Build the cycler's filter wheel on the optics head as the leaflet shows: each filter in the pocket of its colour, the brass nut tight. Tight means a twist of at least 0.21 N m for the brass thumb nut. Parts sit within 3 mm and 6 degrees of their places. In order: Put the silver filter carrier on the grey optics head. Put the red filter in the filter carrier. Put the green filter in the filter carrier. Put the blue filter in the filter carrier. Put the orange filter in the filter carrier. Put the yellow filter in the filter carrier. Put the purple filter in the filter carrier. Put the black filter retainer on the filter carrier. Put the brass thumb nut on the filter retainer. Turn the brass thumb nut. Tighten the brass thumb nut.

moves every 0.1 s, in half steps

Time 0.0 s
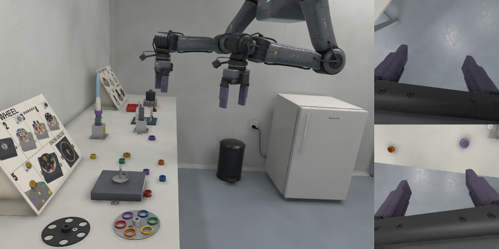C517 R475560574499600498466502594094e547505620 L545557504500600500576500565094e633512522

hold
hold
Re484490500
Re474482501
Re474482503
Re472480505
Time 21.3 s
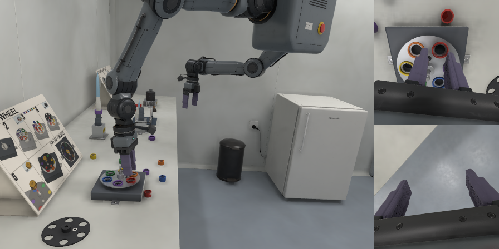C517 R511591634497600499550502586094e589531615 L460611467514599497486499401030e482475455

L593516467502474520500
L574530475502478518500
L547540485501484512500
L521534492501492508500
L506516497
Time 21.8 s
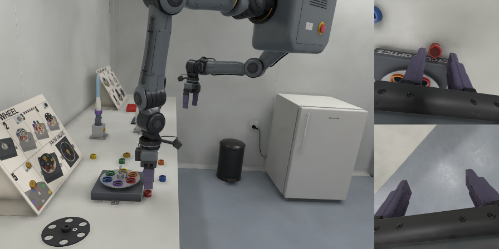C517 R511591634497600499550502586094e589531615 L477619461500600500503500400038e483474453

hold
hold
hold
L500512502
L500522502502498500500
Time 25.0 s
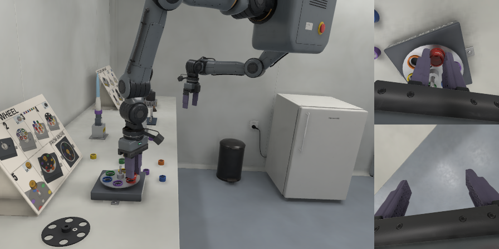C517 R511591634497600499550502586094e589531615 L463613464501600500452501412024e482471454

L496506500
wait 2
L500500498
hold
L498502498
L500506498
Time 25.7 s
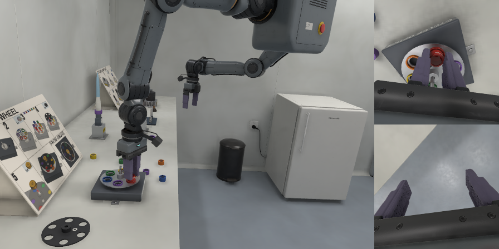C517 R511591634497600499550502586094e589531615 L461614464500600500450500414024e482472454

L500508500
L500508500
hold
L500502500
hold
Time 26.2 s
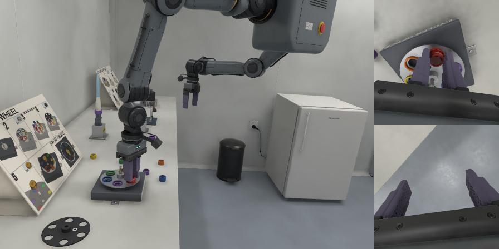C517 R511591634497600499550502586094e589531615 L461616464500600500450500414024e482474454

hold
hold
L500500500500500498515
L500500500500500498507
hold
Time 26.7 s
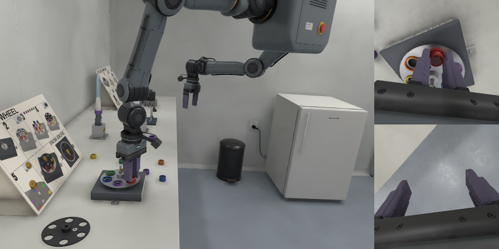C517 R511591634497600499550502586094e589531615 L461616464501600500450500414028e482474454

hold
hold
hold
L500498500500502500500
L500480500500506500500
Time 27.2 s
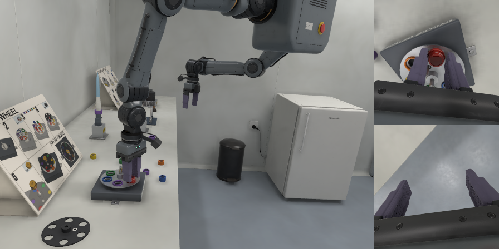C517 R511591634497600499550502586094e589531615 L461616464501600500449501414031e482474454

L498460502500512502507
L495452509500524502500
L494456515500534500500
L489466525500536498500
L486478534500536498500
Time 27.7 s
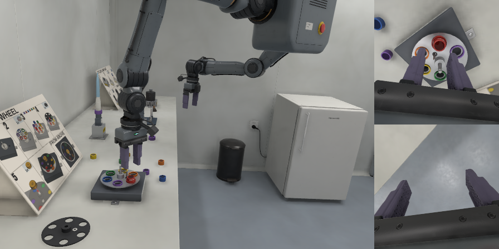C517 R511591634497600499550502586094e589531615 L460605467500600500430500429038e481463455

L484490538500536500500
L484498540500536500500
L486504538500536500500
L486508536500536500500
L486510536500536500500
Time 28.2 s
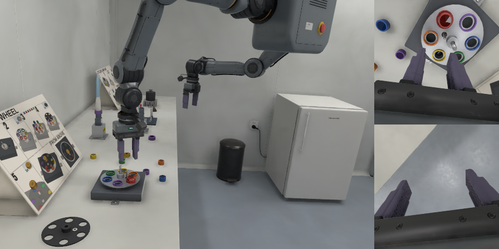C517 R511591634497600499550502586094e589531615 L456604478500600500410500457038e481467456

L486512536500536500500
L486512534496536500500
L488510532492534499500
L487508530486532498500
L487508530482532498500
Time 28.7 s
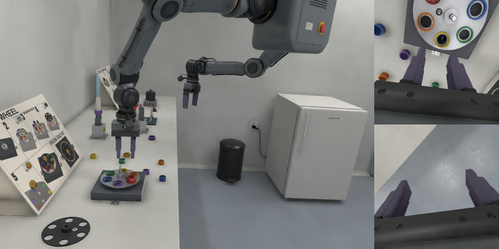C517 R511591634497600499550502586094e589531615 L452607487501600494401500490038e481478457

L489508529480530500500
L489508529480530500500e493556529
L489508529480530502500e492552533
L486508532480530504500e494550535
L489508529478530504500
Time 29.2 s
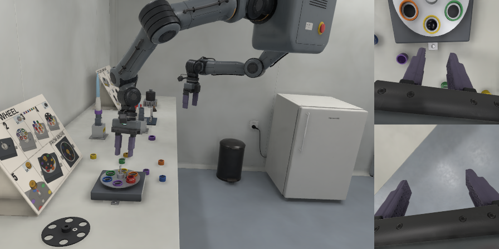C517 R511591634497600499550502586094e589531615 L448609495495597476402500519038e480493464

L489508531478530504500
L490508533481532506500
L488508532481530508500
L489508531481530510500
L490508535483530510500
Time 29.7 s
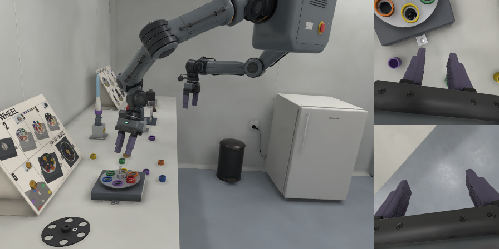C517 R511591634497600499550502586094e589530615 L445611504480590462412500547038e479504475

L490510533483530510500
L488510536483530512500
L490512537483532514500
L490514537486532516500
L490514537488530515500
